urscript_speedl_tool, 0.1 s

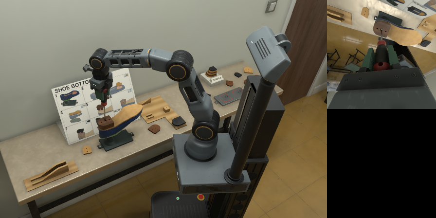R -204 957 1144, 2 100 -1, 49 0 87, 32. Base. Camera 1293, 5 67 74, 100 -7 0

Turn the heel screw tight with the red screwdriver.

speedl(in_tool([-0.004, -0.010, 0.002, -0.02, -0.01, -1.89]), a=5)
rq_move(255)
set_base([0.000, 0.000, 0.00])
